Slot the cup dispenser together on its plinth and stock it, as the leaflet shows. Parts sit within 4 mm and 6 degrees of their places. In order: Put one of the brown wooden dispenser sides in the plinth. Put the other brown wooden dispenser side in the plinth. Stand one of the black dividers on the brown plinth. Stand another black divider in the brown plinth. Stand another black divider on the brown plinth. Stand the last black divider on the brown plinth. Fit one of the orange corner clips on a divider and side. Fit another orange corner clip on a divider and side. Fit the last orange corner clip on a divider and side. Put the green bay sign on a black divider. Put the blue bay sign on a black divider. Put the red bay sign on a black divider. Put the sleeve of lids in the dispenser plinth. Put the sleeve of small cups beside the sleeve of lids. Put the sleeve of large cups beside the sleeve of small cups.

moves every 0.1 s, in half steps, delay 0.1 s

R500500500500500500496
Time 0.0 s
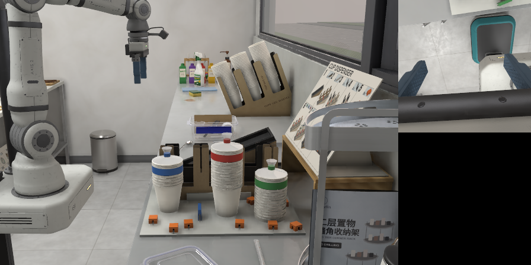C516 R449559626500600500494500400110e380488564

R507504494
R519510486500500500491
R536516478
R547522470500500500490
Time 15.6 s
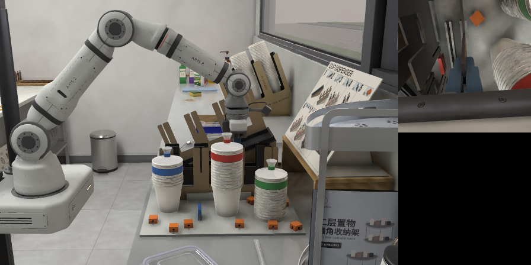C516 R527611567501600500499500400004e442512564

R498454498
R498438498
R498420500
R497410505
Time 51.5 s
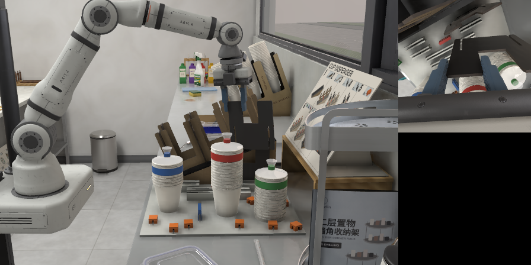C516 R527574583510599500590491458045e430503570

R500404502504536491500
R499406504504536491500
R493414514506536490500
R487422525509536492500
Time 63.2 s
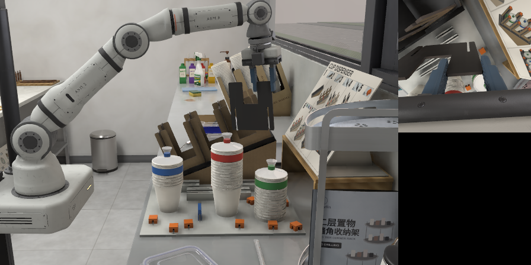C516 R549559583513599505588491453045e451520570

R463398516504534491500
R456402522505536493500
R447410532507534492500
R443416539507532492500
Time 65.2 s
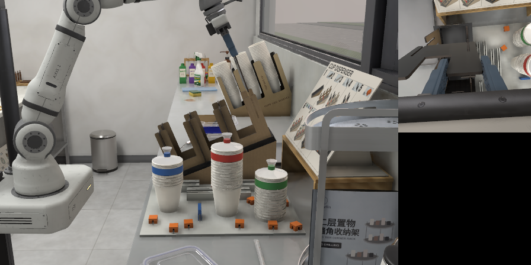C516 R528536605543590500499500400045e416497575

R508516500
R510524500
R512530499
R514534499
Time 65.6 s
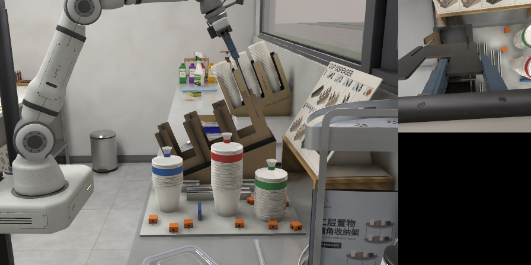C516 R530539606543590500499500400045e417497576

R516538501
R520548500
R522556499
R522556499
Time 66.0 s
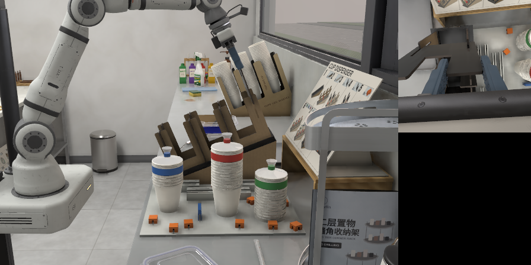C516 R533548605543590500499500400045e420498576

R518550500
R516546501
R516544501
R522550499
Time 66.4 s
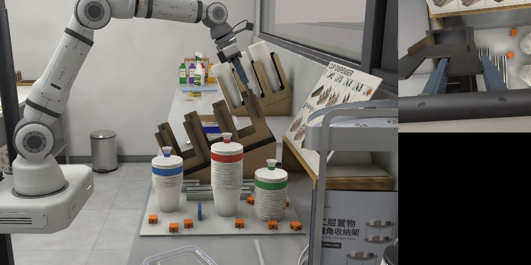C516 R537559605543590499499500400045e424501577

R525556501
R525556501
R522548499
R516538501
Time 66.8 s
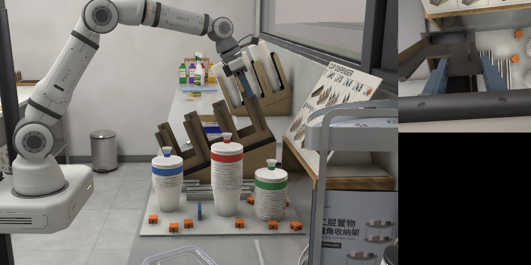C516 R542570605543590499499500400045e429504578

R512526499
R508512500
R504504499
hold
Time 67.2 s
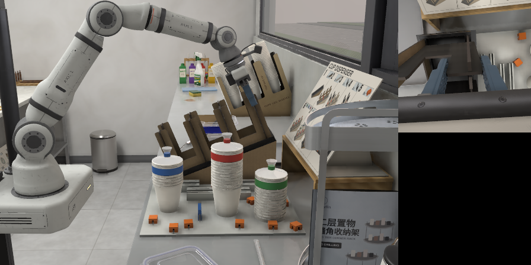C516 R544576605543590500500500400045e431505579

hold
R504504501500502500513
hold
hold
hold
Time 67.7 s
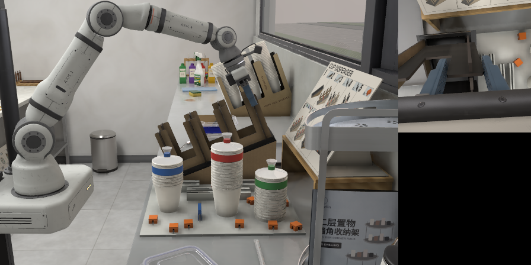C516 R544576605543590500499500400053e432506579

hold
hold
hold
hold
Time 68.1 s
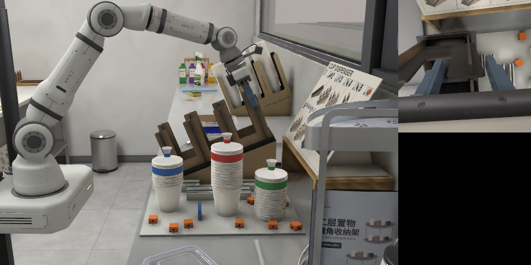C516 R545576605543590499499500400058e432506579

hold
hold
R494488499
R485472499
R471446496
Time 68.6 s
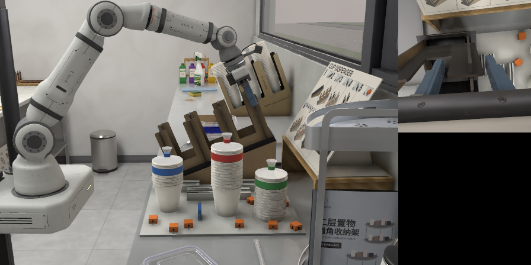C516 R544575605543590499499500400058e431505579

R458434486500500502494
R447454454499498506500
R442488420499498513488
R444508402499498516500
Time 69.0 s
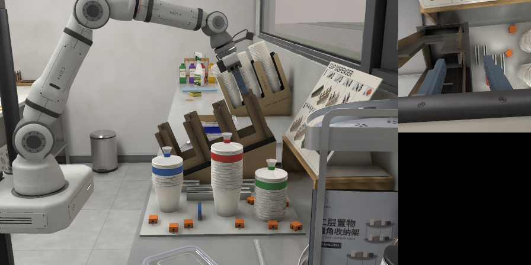C516 R534565599541591499499500400049e423500575

R446514401499498516495
R444518402499498516500
R442522402499500516496
R445528404499500516500
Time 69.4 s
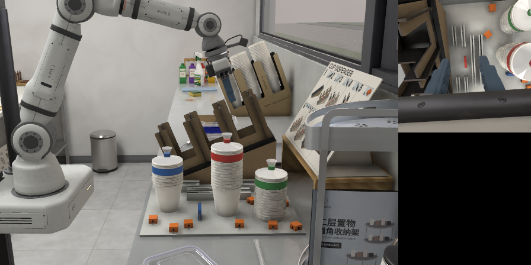C516 R522568578530595500501500400037e415495567

R447534405499498515500
R447542407499498515500
R448546409499498515500
R451552412499498515500
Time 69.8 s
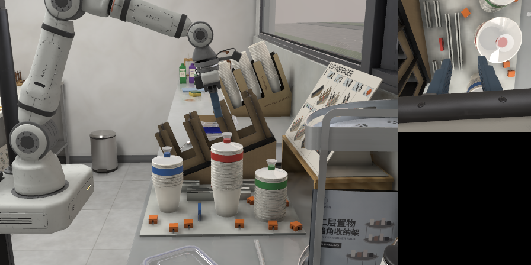C516 R511576558520598500502500400037e410493561

R453556414497500515497
R453560416497500515497
R454564418499498513500
R457570421501498512500
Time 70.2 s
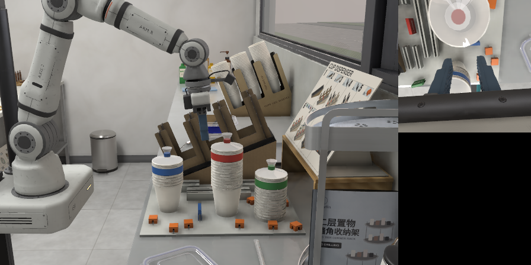C516 R500588540510600500503500400034e410494556

R460576427499498513500
R467588440498500511500
R473596453499500506500
R483598467499500504500
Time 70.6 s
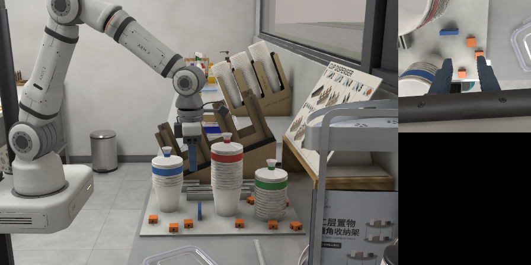C516 R492606526502600500504500400034e415496550

R490590480
R496568491
R498542498500500500500
R498518500
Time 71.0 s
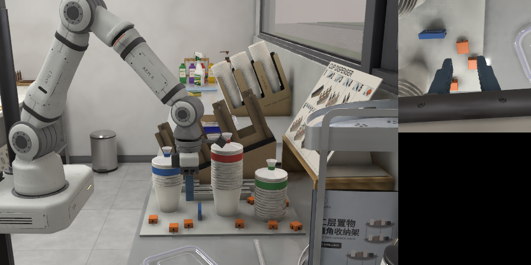C516 R490623522500600500504500400034e424501545

hold
R500500500
hold
hold
R500510500500498500500
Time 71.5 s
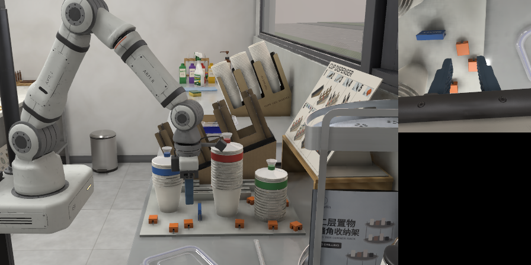C516 R490624522500600500504500400034e426502545

R498522502
R499542504500496500500
R497556505500496500500
R497558503500496502500
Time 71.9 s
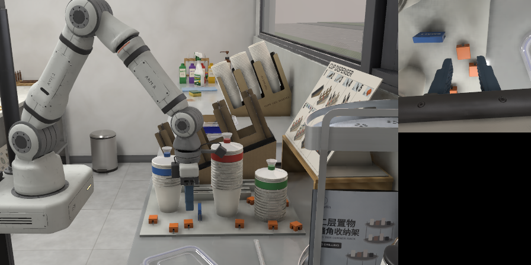C516 R490630523500600500506500400034e428504544

R498548502
R500536500
R500526500
R498514500
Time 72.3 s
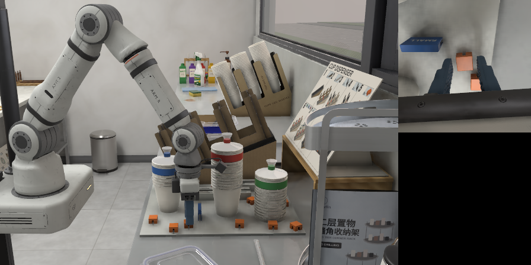C516 R490640523500600500508500400034e435508542

hold
hold
R500498500500500498466
hold
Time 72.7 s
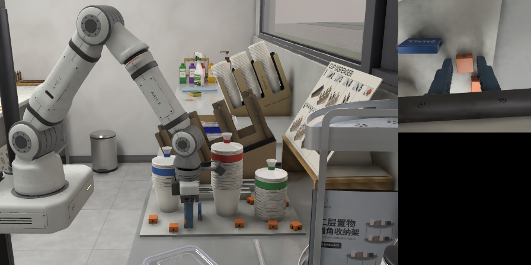C516 R490641523500600500508500400034e436509542

hold
hold
hold
hold
R500486500
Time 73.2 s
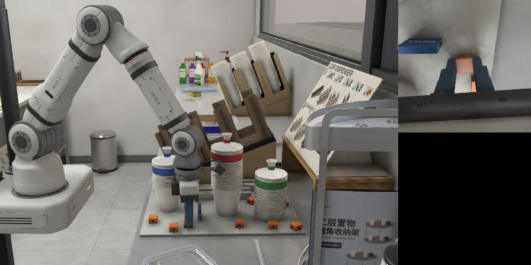C516 R490641523500600500508500400023e435509542

R500470500
R500442500
R498418500
R498400500
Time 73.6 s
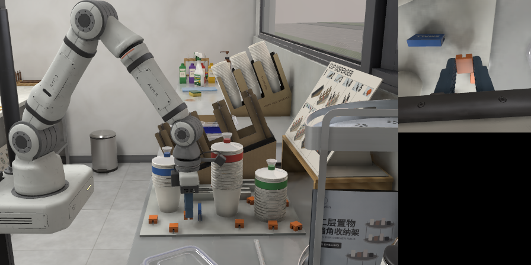C516 R490632523501600500508500400023e432506543

R498392502
R498390509
R494392520500500500500
R490398537500500498500
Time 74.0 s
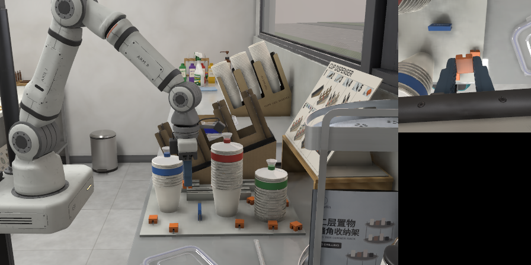C516 R489610524501600500507500400023e419498548

R487406552501500496500
R482420569501502494500
R479434582500502492500
R475450595500502492500
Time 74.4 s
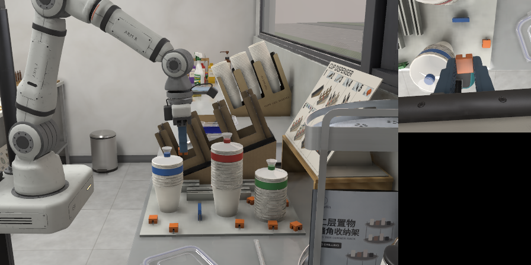C516 R486591536505600499507499400023e404492555

R475464602502502489500
R475476604502502489500
R473482604502502489500
R474486606502502489500
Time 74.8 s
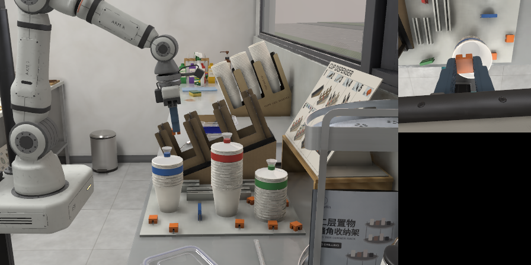C516 R481584558512599499505498400023e390489561

R474492606502502489500
R474498608502502489500
R474504608502502489500
R474508608502502489500
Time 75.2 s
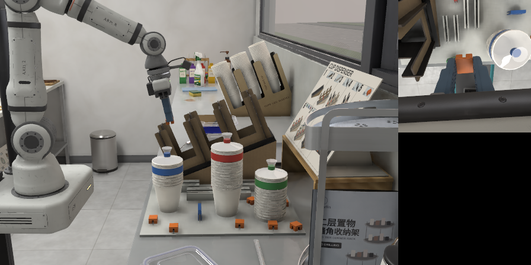C516 R475582580520598499503498400023e381488562

R474512606502502491500
R474518608502502489500
R476522607502502489500
R474524606502502489500
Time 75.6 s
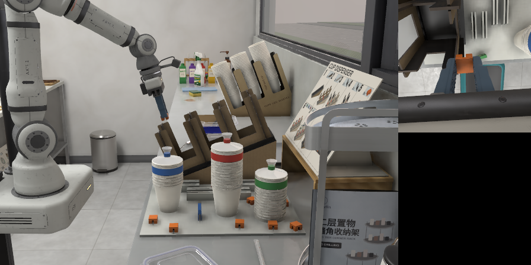C516 R470585603528596498501498400023e380488563

R475526604504502489500
R476526599502502491500
R479522591502502491500
R486516566
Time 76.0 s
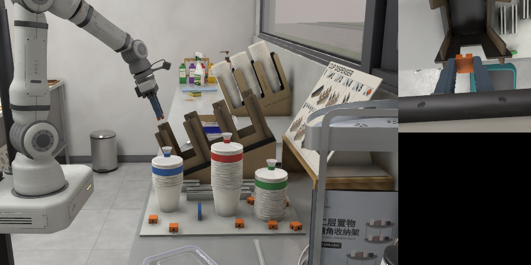C516 R465590624535594499499499400023e385488568

R490510541501500496500
R496506519502500498500
hold
hold
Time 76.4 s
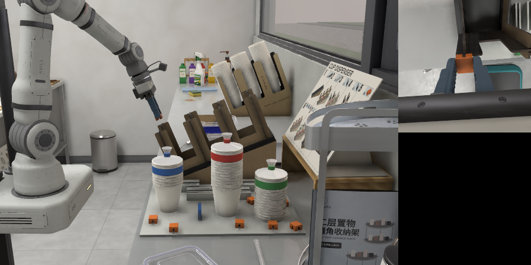C516 R463592632537593499499499400023e387489573

hold
R502508498
R505516497
R508518498
R508516500
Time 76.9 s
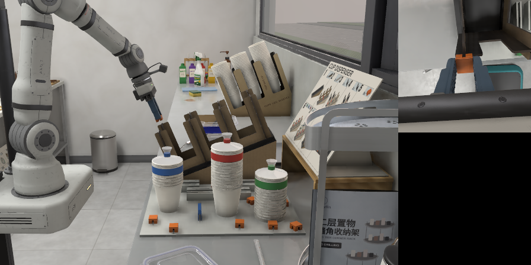C516 R463593631537593499499500400023e388489573

R506512501
R506510499
R506510499
R504510499
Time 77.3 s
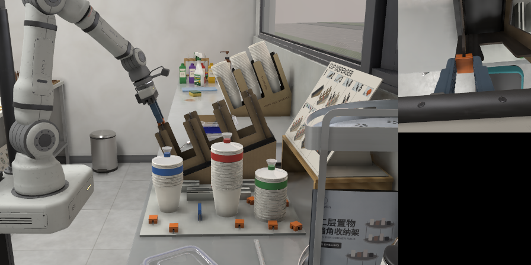C516 R465596631537593499499500400023e390490575

R502508502
hold
R500500500
hold
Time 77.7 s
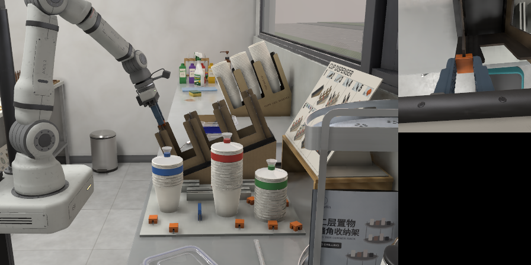C516 R466598631537593499499500400023e391490576

hold
R500502500
R500504500500500500510
hold
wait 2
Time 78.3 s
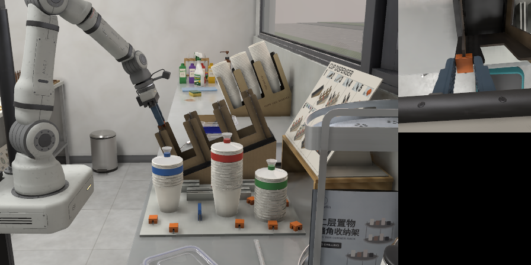C516 R466598631537593499499500400030e391490576

hold
hold
R496488499
R491474496
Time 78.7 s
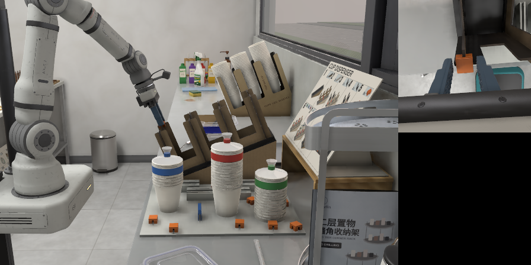C516 R465598631537593499499500400033e391490576

R490464473500500502500
R494462444501500506500
R504476413500500510500
R513490397500500510500
